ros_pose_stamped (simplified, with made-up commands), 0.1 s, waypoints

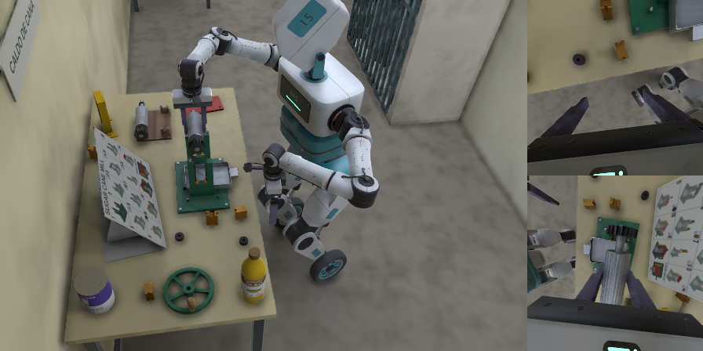R 524 -59 1074, 0 0 -100, 94 -35 0, 53. L 381 250 895, 0 0 -100, -40 -92 0, 128. Base. Camera 991 1172 2251, -36 -58 -73, -87 49 4
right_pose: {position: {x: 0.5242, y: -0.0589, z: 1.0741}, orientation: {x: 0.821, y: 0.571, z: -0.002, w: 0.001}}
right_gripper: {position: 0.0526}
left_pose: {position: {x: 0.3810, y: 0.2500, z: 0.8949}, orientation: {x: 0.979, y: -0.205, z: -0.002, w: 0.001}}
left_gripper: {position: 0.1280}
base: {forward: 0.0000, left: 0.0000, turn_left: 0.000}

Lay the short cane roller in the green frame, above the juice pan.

right_pose: {position: {x: 0.5237, y: -0.0433, z: 1.0571}, orientation: {x: 0.821, y: 0.571, z: -0.002, w: 0.001}}
right_gripper: {position: 0.0460}
left_pose: {position: {x: 0.3798, y: 0.2498, z: 0.8961}, orientation: {x: 0.979, y: -0.205, z: -0.002, w: 0.001}}
